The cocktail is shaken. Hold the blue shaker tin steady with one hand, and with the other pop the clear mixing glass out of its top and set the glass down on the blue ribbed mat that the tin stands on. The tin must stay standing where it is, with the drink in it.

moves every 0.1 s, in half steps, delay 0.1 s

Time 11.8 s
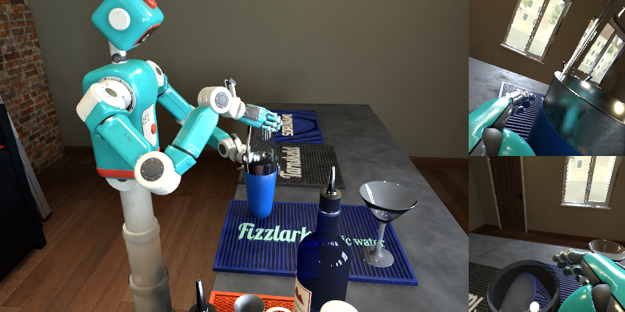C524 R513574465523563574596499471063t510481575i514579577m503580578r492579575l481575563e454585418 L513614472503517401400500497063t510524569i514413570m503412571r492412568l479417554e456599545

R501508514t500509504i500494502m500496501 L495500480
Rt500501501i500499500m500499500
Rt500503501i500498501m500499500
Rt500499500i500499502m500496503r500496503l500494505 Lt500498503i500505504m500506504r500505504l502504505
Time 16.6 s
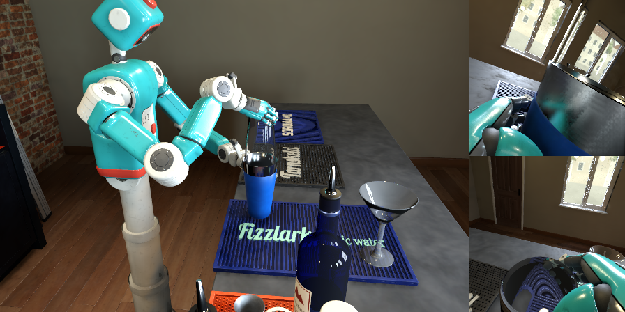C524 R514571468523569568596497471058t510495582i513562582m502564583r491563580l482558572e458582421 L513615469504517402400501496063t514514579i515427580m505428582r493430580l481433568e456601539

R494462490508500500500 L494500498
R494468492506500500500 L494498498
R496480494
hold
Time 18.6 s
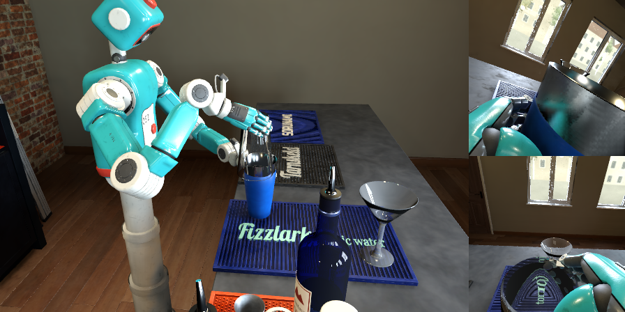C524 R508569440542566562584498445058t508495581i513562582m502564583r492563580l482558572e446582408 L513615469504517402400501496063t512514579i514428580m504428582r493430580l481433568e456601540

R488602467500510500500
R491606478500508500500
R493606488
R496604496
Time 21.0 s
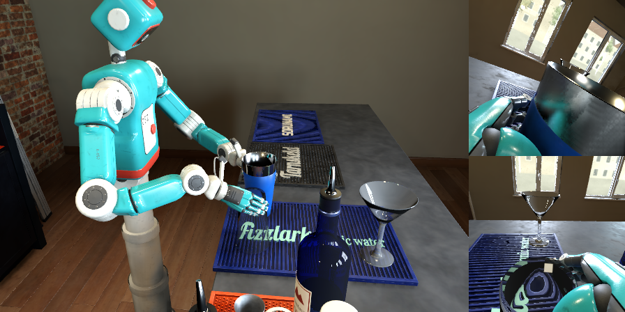C524 R506613433547566559580498439063t509491581i514566582m502567583r491567580l482559572e423598412 L513615469504517402400500496063t512517577i514424578m504425580r492427579l482432568e456601540

R498500502t501496498i500505498m500504498l499512493 Lt497506494m499492494r500491494
Rt501499499 Lt497501497i500497498m499496497r499495497
R494494498t500497499i500509494m500508495r500508495l500507495 L496498508t499501498i499499499m500496497r499495496l498494493
R485484489t499494496i500511492 L495496524m500496497
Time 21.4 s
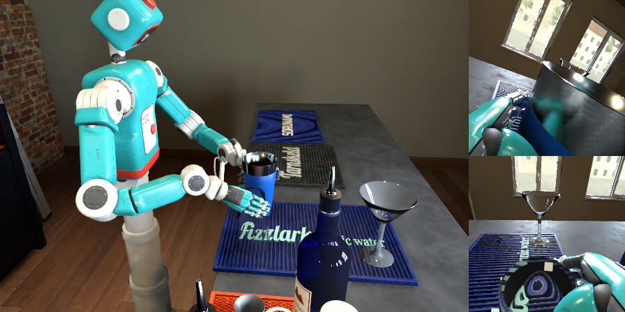C524 R507613433546566559580499439063t510487579i514571581m502573581r491574578l481570567e423598412 L513615469504517402400500496063t510524571i514414571m503416573r492416572l481421559e456601540

R479470477t499495497i500510493 L494490542500502500500r500497497
R472454467i500503497l500503497 L493482556i500499499
R468446464t501499499l500503497 L493476564
R468442464 L493472564
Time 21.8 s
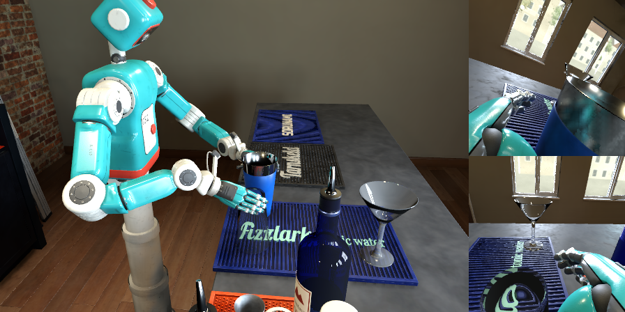C524 R502606427546566559580498439063t509482576i514581575m502581576r491581574l481576562e420593407 L512613478503517402400501497063t510525570i514413570m503412571r492412568l480417555e456598547

R472446469 L493472556
R479456479 L494476542
R485472487 L495484528
R492486494 L497492514
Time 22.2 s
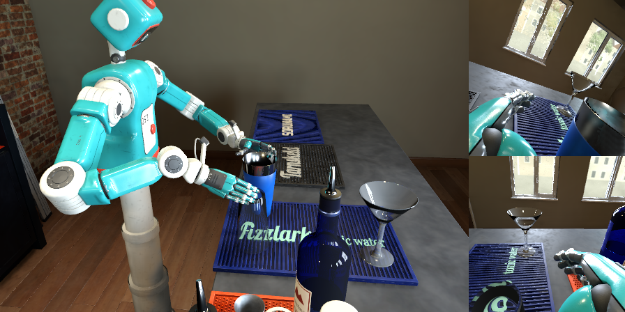C524 R497596421546566559580499439063t510481575i514581575m502581576r491581574l481577561e415583400 L512608489503517402400501497063t510525570i514413570m503412571r492412568l480417555e455590557

hold
hold
hold
hold
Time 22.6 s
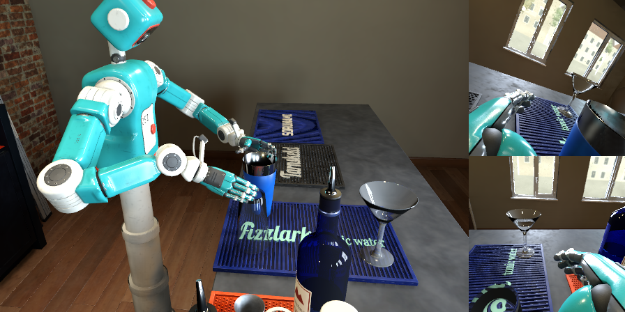C524 R497595421546566559580499439063t510481575i514581575m502581576r491581574l481577561e414582400 L512607490503517402400501497063t510525570i514413570m503412571r492412568l480417555e455588559

hold
hold
hold
hold
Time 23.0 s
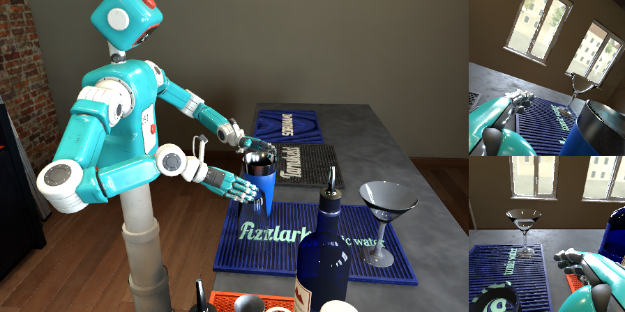C524 R497595421546566559580499439063t510481575i514581575m502581576r491581574l481577561e414582400 L512607490503517402400501497063t510525570i514413570m503412571r492412568l480417555e455589559

hold
hold
hold
hold
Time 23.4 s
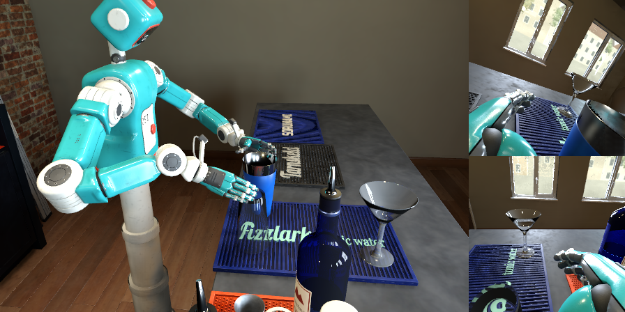C524 R497595421546566559580499439063t510481575i514581575m502581576r491581574l481577561e414582400 L512607490503517402400501497063t510525570i514413570m503412571r492412568l480417555e455589559

hold
hold
hold
hold
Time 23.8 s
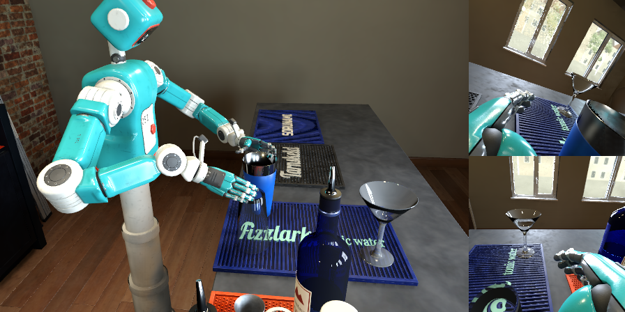C524 R497595421546566559580499439063t510481575i514581575m502581576r491581574l481577561e414582400 L512607490503517402400501497063t510525570i514413570m503412571r492412568l480417555e455589559

done
